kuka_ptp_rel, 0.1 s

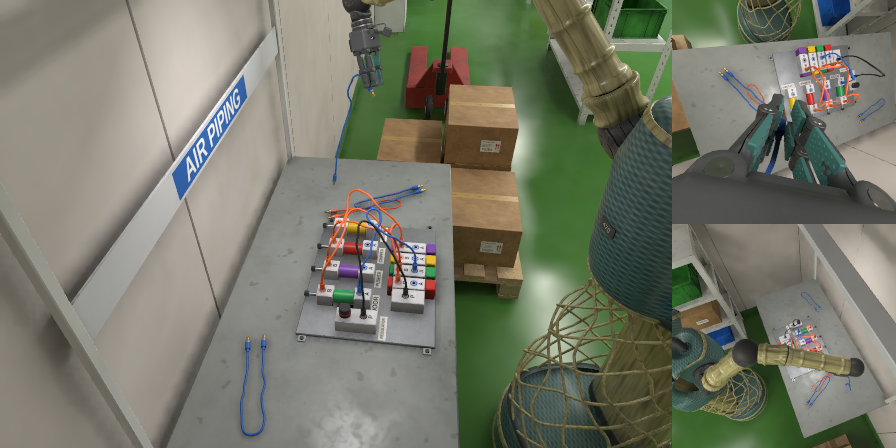R joints 148 16 -31 78 19 -89 0, 694 -555 442, -16 41 -90, 65 73 22, 13. Torso joints 716. Base. Camera 865 861 1078, -2 -77 -64, -100 6 -4

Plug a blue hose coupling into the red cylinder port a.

GRIP(0.0)
